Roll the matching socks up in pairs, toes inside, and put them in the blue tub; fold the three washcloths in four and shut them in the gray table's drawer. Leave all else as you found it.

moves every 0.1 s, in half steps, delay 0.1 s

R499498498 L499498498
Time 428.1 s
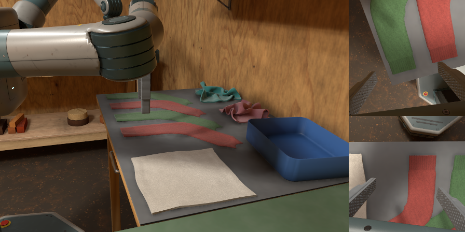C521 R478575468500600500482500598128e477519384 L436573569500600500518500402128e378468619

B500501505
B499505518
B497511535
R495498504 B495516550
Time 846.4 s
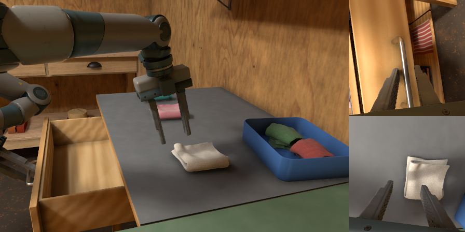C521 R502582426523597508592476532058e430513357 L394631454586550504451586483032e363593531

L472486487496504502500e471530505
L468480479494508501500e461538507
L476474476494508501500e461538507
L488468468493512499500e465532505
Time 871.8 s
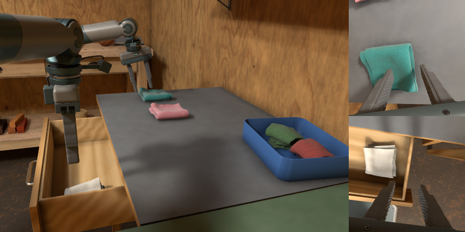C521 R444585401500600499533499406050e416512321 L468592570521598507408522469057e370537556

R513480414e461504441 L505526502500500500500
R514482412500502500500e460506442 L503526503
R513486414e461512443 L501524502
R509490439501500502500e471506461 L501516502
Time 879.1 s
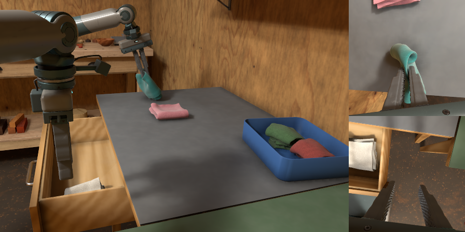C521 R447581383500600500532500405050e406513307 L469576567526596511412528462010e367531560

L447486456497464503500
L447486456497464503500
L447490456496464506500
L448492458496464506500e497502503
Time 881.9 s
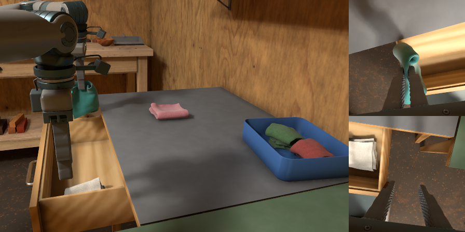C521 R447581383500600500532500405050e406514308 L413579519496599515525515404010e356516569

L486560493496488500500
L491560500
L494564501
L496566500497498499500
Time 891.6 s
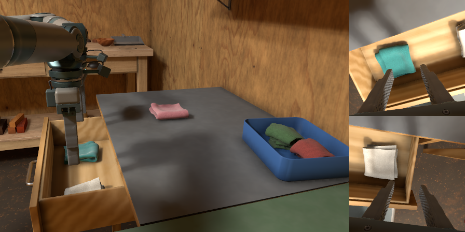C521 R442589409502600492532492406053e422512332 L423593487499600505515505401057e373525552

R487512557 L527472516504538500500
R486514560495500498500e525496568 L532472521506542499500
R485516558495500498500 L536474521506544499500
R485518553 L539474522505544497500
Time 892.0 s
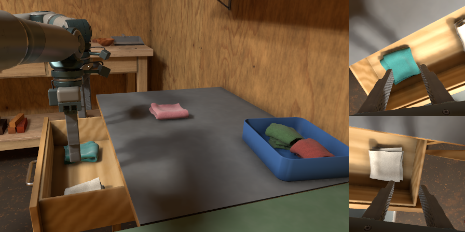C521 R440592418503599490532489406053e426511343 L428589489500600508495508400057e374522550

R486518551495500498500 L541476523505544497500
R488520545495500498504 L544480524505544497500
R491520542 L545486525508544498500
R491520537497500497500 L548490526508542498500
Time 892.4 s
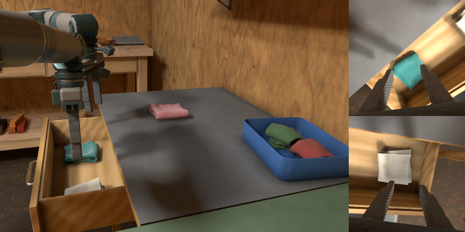C521 R438595426504599487532486406057e429512352 L435586493503599510470511405057e375521548

R491520533 L550494527505542497500
R491522528497500499500 L553496528505544496500e507498490
R493522528497500499500 L556498529505544496500e505496491
R494522525496500500500 L559498532504544494500
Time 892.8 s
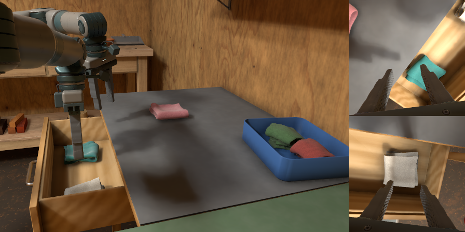C521 R437599431505599485532484407057e430514359 L444585498507599512448514416057e376520547

R495522522 L563498532504544494500
R494524520497500497500 L565498536502544495500
R494528520497500497500 L568500537503544497500
R495530518 L571500540505542496500
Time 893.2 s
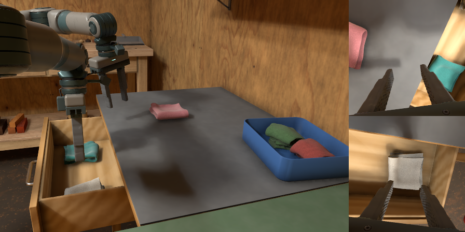C521 R437603435505598483532482407057e431516365 L454585503512599511429517431057e377520545

R495532518497500499500 L576500540504542494500
R494536516497498499500 L579500538504542494500
R493546514 L584504538502540495500
R495556513497500499500 L589508540502534495500
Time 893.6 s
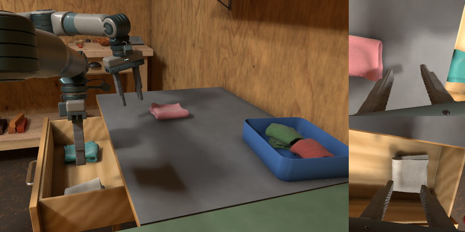C521 R436609438506598481532480407057e432520369 L467585509516598509415519451057e380522541

R494562511e505538529 L590514538502528495500
R496566511499500498500e504540527 L587518535503522497500
R495558509e502532523 L573518530503518497500
R495540504e501524517 L546510518
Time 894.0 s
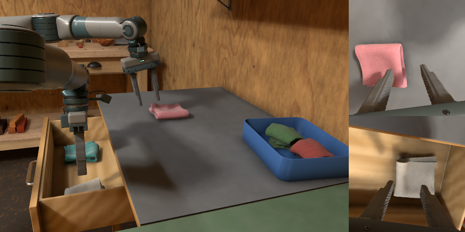C521 R436619440506598480532479408057e433525373 L482588515519598507408520465057e386525528

Re501516506 L522504510
hold
hold
hold
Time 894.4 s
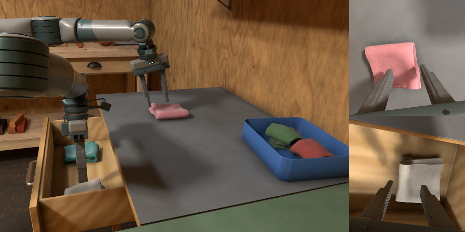C521 R435623440507598480532479408057e433527374 L486589517520598507407521468057e388526523

hold
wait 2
L493496499
hold
hold
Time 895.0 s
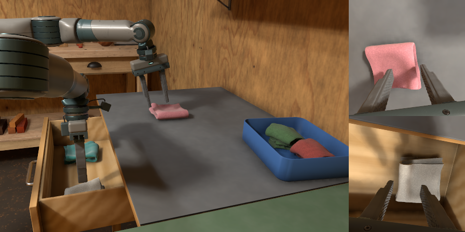C521 R435623440507598480532479408057e433527374 L486589517520598507408521468057e388526524

hold
R500522500
R502544499
R502556499
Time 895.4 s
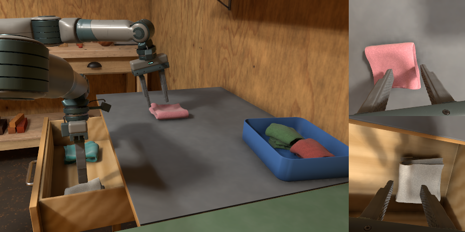C521 R436626440507598480532479408057e433529374 L486589517520598507408521468057e388526524

R502550499
R498538501
R498526501499500498496
R498514501
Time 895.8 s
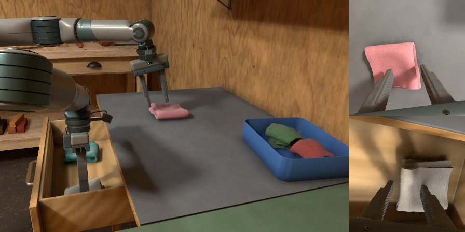C521 R436633440507598480532479408055e433534375 L486589517520598507408521468057e388526524

R499506498497500499496
R500500496496500500496
R501498493495500498496
R500498491495500498496
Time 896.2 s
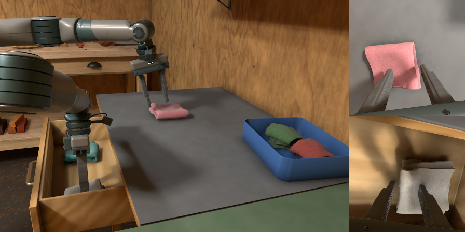C521 R436634439507597478532477408047e433534376 L486589517520598507408521468057e388526524

R500498491495500498496
R500498491495500498496
R501498493495500498496
R501498493494500496496
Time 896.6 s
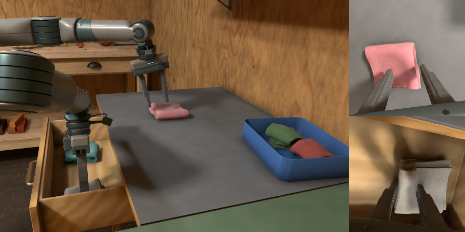C521 R437634438508596475532474409039e433534377 L486589517520598507408521468057e388526524

R501498493494500496496
R499498494495500498496
R500496496496500500496
R500496496497500499496
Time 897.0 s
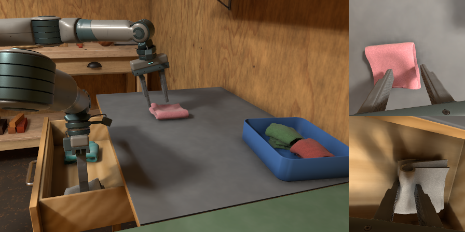C521 R437634437510596472531470410031e433534379 L486589517520598507408521468057e388526524

R500496496497500499496
R500498496499500498496
R499498498499500498496
R499498498500500500497
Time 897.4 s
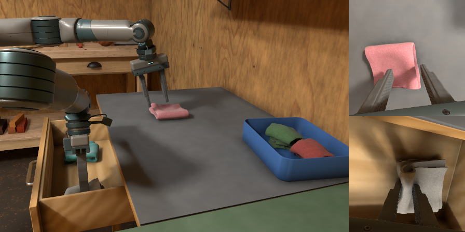C521 R437634436510595471531469410024e433533379 L486589517520598507408521468057e388526524

hold
R498498501
hold
R498498501500500500495
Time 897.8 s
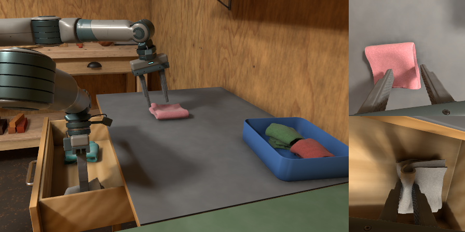C521 R437634436510595471531470410022e433533379 L486589517520598507408521468057e388526524

hold
R497498499500500500495
hold
R497498499500500500495
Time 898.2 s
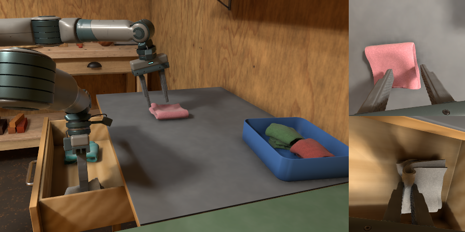C521 R437634436510595471531470410015e433533379 L486589517520598507408521468057e388526524

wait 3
R498500501500500500496
R499490498
R499474498502500499500
R502458495e500470487 Le505504487
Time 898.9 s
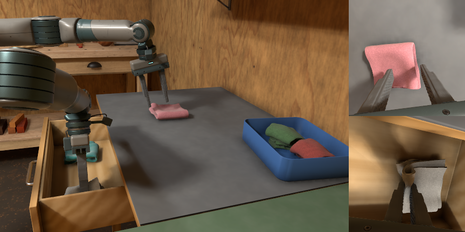C521 R437632436510595471531470410012e433533378 L486589517520598507408521468057e388526524

R501448493504500500505
R503446488
R504444485505502502500
R505446482505500502500
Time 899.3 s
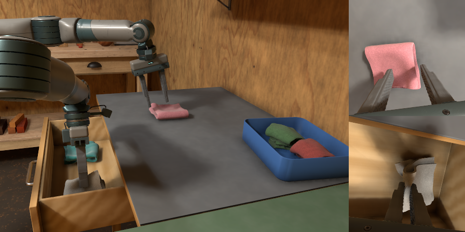C521 R438624435510596474531472409012e433527374 L486589517520598507408521468057e388526524

R506448480506500504500
R507450477506500504500
R508452474506500504500
R510452473505500502500
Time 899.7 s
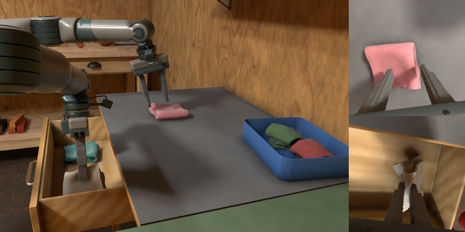C521 R439616431508597477532476408012e432522366 L486589517520598507408521468057e388526524

R510454469505500502500
R510456469508500503500
R513460465508500503500
R514466463508502503500
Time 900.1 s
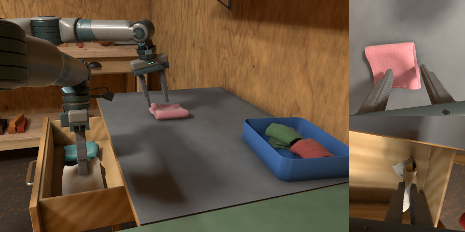C521 R441609426507598482532480407012e430519357 L486589517520598507408521468057e388526524

R515474460508500503500e488488446
R516480458508500503500
R516486453511500504500
R513492461
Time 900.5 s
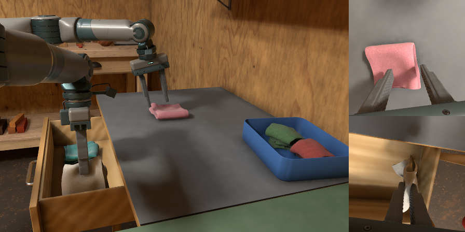C521 R444606419505599486532485407012e428517347 L486589517520598507408521468057e388525524

R508494474
hold
R499496498
hold
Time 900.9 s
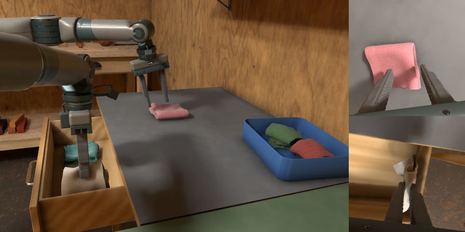C521 R445605416504599488532488406012e427517343 L486589517520598507408521468057e388525524

hold
hold
hold
hold
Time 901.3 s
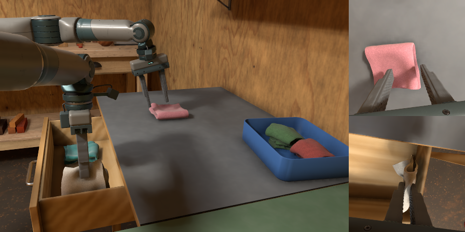C521 R445605416504599488532488406012e427517343 L486589517520598507408521468057e388525524

hold
hold
hold
hold
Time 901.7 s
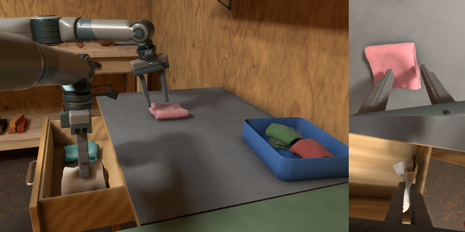C521 R445605416504599488532488406012e427517343 L486589517520598507408521468057e388525524

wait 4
R498510501
R498522501
R499532503
R498532505502500499500
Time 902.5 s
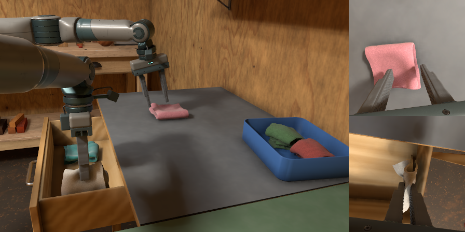C521 R445608416504599488532487406012e427519343 L486589517520598507408521468057e388525524

R495530513
R491526519
R488522527
R487518530
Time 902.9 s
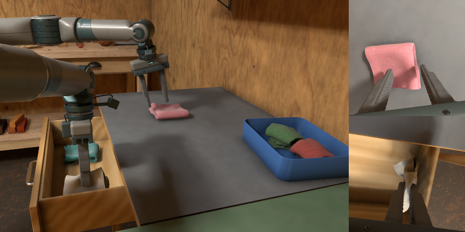C521 R445613418504599489532488406012e428522346 L486589517520598507408521468057e388525524

R487514533
R487512533
R486510535
R486510535
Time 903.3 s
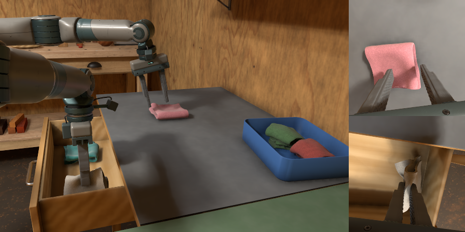C521 R443616424504599489532488406012e430524351 L486589517520598507408521468057e388525524

R487510535497500499500
R487512533e509502549
R487512533495500498500e509506549
R487514530e508508551
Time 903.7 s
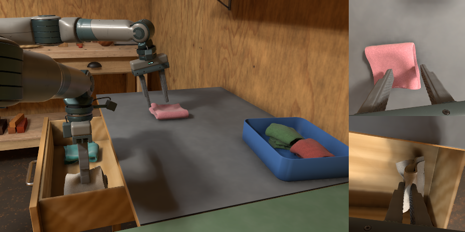C521 R441618429504599487532486406012e431524357 L486589517520598507408521468057e388526524

R487514530495500498500
R488514527495500498500
R490508522
hold
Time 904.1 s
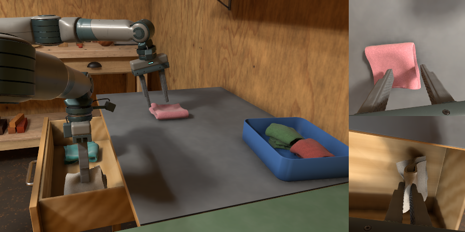C521 R439621434505599484532483407012e432526364 L486589517520598507408521468057e388525524

hold
R498498501
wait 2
L495520503
L492540506
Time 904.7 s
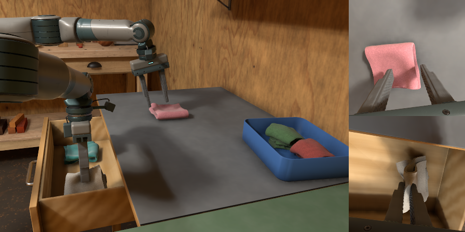C521 R439621434505599484532483407012e432526365 L486589517520598507408521468057e388526524

L493550508
L493546508
L495532503
L496522500499500498495
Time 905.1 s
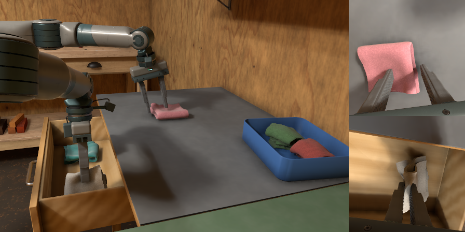C521 R439621434505599484532483407012e432526365 L486597518520598507408521468057e387530526

L497512499
L498504501501500497495
L501500502502500495500
L503498501502500495495
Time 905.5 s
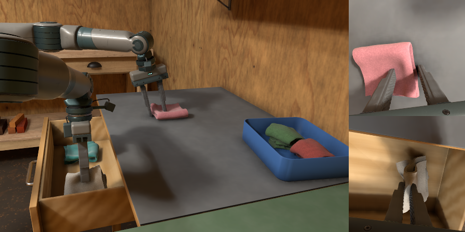C521 R439621434505599484532483407012e432526365 L486599518521597507408522468047e387531527

L503498503502500495500
L503498503502500495495
L503498503502500495500
L503498503502500495495
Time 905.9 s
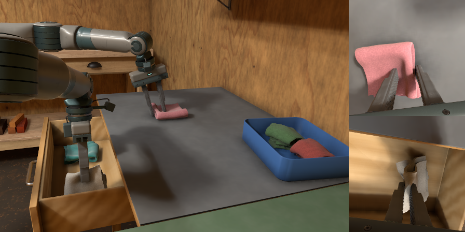C521 R439621434505599484532483407012e432526365 L487599519524597509409526469037e386531528

L503498503502500495500
L503498503502500495495
hold
L501498502500500496495
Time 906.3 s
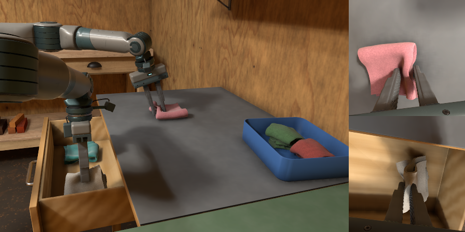C521 R439621434505599484532483407012e432526365 L488599519527596510409529469027e386531529

L501498502
L501498502501500497497
hold
hold
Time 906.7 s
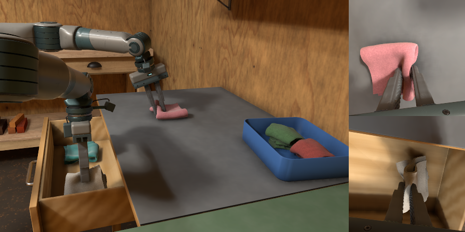C521 R439621434505599484532483407012e432526365 L489599519529595510410530469021e385532530

L498498501
hold
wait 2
L497498499500500500495
hold
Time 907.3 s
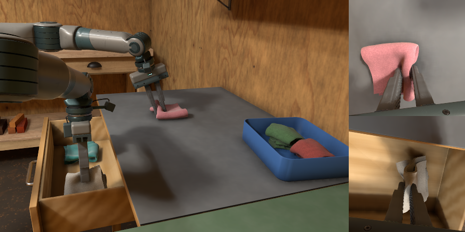C521 R439621434505599484532483407012e432526365 L489599519529595510410531469017e386532530

L497500499500500500495
L496500500
L496500500500500500495
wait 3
L498482501498500501496
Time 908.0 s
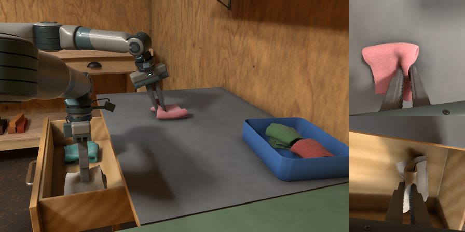C521 R439621434505599484532483407012e432526365 L489598519529595510410531469014e386531530

L498464501
L498446501497500503505
L497436499
L496428502500498504500
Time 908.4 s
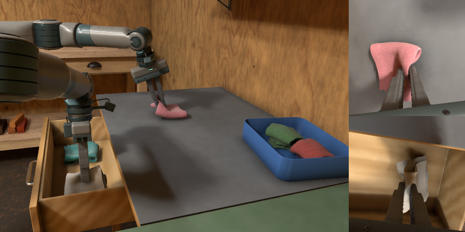C521 R439621434505599484532483407012e432526365 L489592520528596509410529469012e386528528

L494420501500496504505
L492418502
L488424499499494503500
L481438498498488505500e502462475
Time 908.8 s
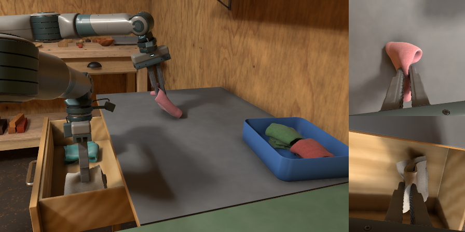C521 R439621434505599484532483407012e432526365 L489579520525596509410527467012e387521525

L470452496496480506500e504466485
L452464491496474506500
L432472487497468508500
L415476484495466509500
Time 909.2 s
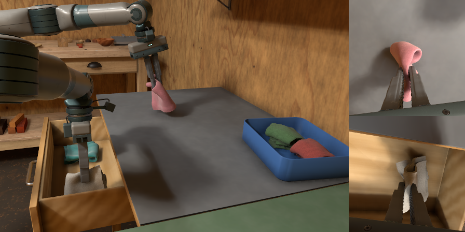C521 R439621434505599484532483407012e432526365 L483573518521597511414524455012e385516528

L403480481495464509500
L400486478493464508500
L400490478494464507500
L404494478494464507500e469496552
